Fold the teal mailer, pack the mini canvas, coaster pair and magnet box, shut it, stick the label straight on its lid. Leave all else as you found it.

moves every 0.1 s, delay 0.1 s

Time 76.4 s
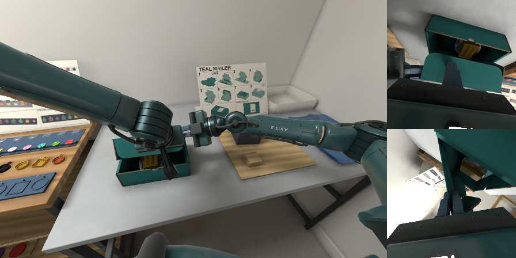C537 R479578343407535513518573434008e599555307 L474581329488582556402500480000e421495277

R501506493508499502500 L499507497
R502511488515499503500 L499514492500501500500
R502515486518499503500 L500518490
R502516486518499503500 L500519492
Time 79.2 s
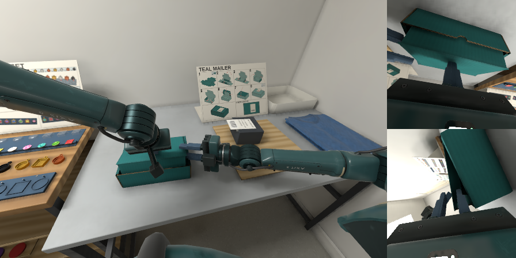C537 R489587334405515526509597478025e610561295 L466588331490586549402500480000e414499278

R522485504472510496500 L500512497
R519482505466513496500e513477488 L500515497
R519481505465513496500e510484488 L500515498
R519482505465513495500 L500514499
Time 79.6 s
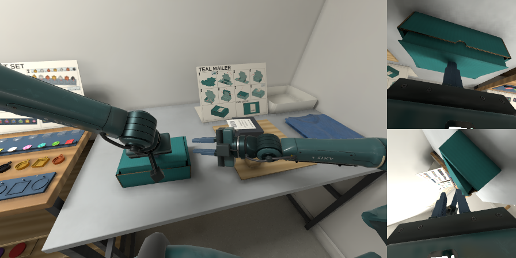C537 R499580334409529531508583445024e617549290 L466592331490586549402500480000e414501279

R519481504465513496500 L500513499
R520481504465513496500 L500509500
R519483503467512496500 L499501500499500500512
R511490501480507497500 L494486502495500499500
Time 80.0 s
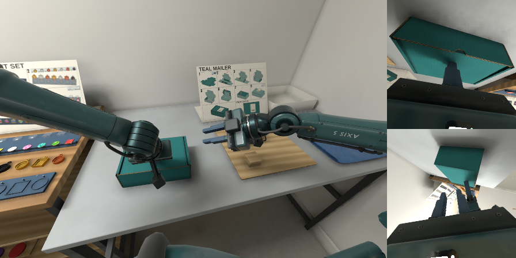C537 R508572336418551526498544410024e620543287 L466596330490586549402500480000e415504281

R503496501 L487472506490500498519
R500500500499500500500 L482472513486500497500
L478481519483500496511
L476489523481501496500
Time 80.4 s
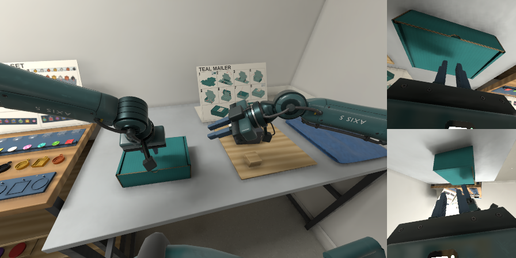C537 R511569336421557521494527404024e619542287 L462588333492592537402500480021e409502277

L475491525481501497510
L475491525481500497500
R500500500 L478492523482500496500
L486496514489501497500
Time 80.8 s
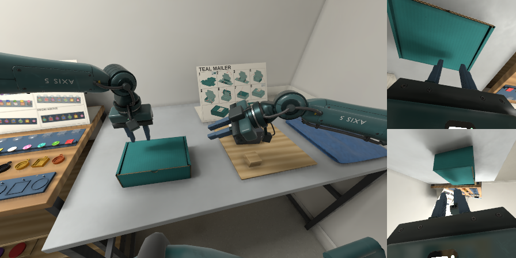C537 R511570336421557521493527404024e619542287 L451583343498599510402500480040e407510280

hold
L499499500500500501500
hold
hold
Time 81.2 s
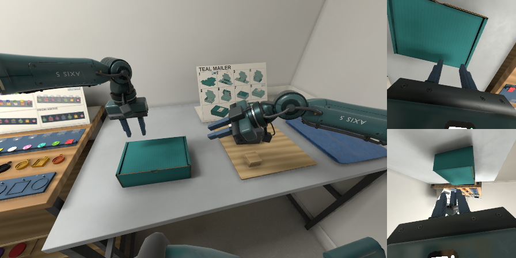C537 R511569336421557521493527404024e619542287 L447582346500600500402500481040e409514283

hold
R499499500500501501500
R495497500499501503500
R491494500498501506500
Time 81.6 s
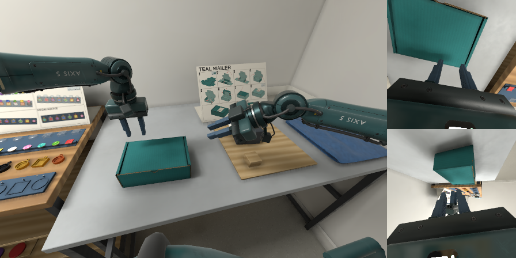C537 R510569336420556522492527404024e619542287 L447582346500600500402500481040e409514283

R487490501498501509500
R484486501497502512500
R481482501495503516500
R479479502493505519500
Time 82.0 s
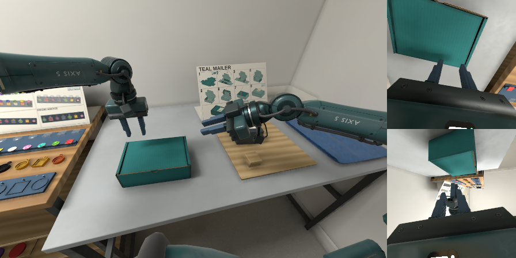C537 R504564336413544522487521403024e618543289 L447582346500600500402500481040e409514283

R479475505492506521500
R480472507491507524500
R483470510489508526500
R486469513487509528500
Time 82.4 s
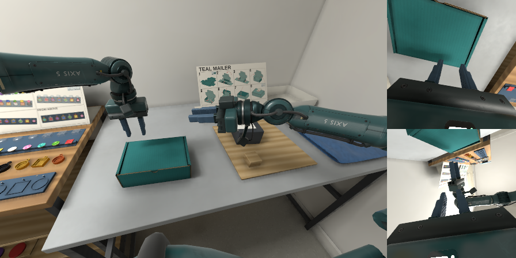C537 R495553339405517526474501404024e616545292 L447582346500600500402500481040e409514283

R491469518486511528500
R497472522485513529500
R504476526483515530500e491512509
R511484529482517530500e491517508
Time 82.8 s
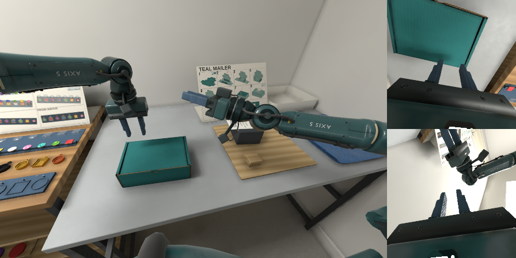C537 R492540347410485542465467413024e612548296 L447582346500600500402500481040e409514283

R518490532481518529500e489516508
R523498533480519528500e489517507
R527508532480520527500e489517507
R531517529480522525500e490517506
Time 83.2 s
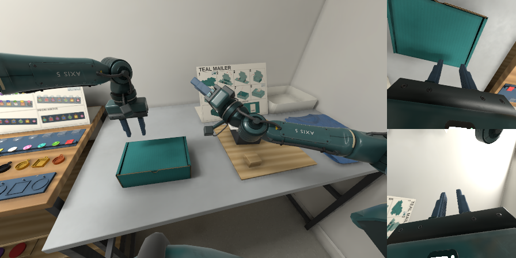C537 R500538361436469570467429438024e608555299 L447582346500600500402500481040e409514283

R534525525479523523500
R535532520479523520500
R534537515480522518500
R533540509481522516500
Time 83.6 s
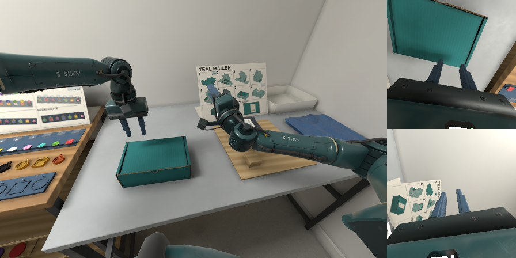C537 R514549371472480594480406474024e603562301 L447582346500600500402500481040e409514283

R532540503483521514500
R529540497484520511500e491513501
R526538493485519509500
R522533491486517506500
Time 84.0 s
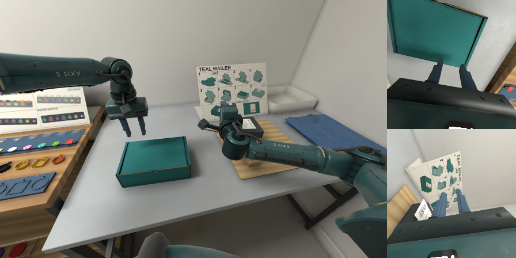C537 R527567372503503600495400503024e599569302 L447582346500600500402500481040e409514283

R518528490488514505500
R515524490490512504500
R512519491493509503500
R508513493495507501500
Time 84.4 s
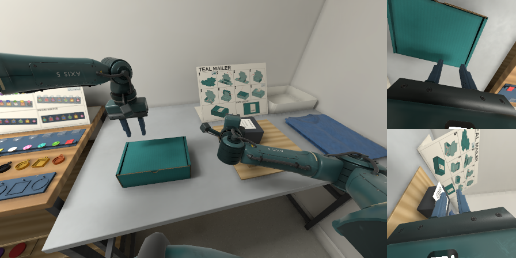C537 R535578368521520596505402520024e597574301 L447582346500600500402500481040e409514283

R505507495497504501500
R502503498
hold
hold
R501510502503501498500
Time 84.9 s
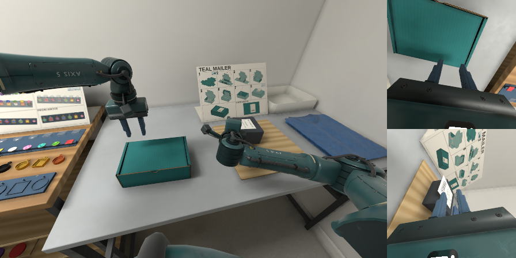C537 R537581366526524594507403523024e596576301 L447582346500600500402500481040e409514283

R502521504507501497497e500507496
R503526505509500497500e501507495
R503524506509499497497
R504516511506499498500
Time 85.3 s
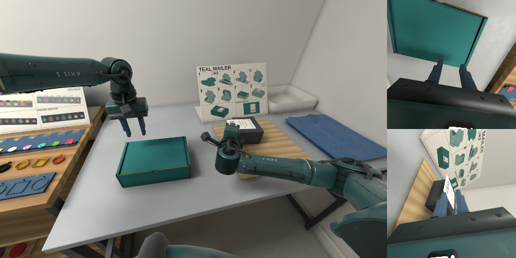C537 R537588368528515595504401515021e596578300 L447582346500600500402500481040e409514283

R504507516503500499496
R505502519502500499500
R505501518502500500486
R504501511501500500500
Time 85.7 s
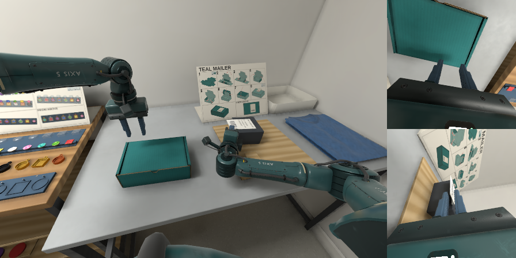C537 R539593374528508596502400508014e595579299 L447582346500600500402500481040e409514283

hold
R500501501
R500500501
R500497501
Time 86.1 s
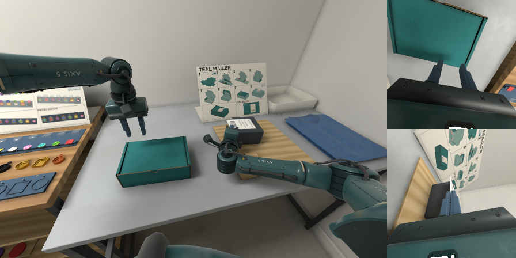C537 R540593377528507596502400507000e595579299 L447582346500600500402500481040e409514283

R500490501
R497470499
R491455495500498500500
R479462485500490501500e506486504
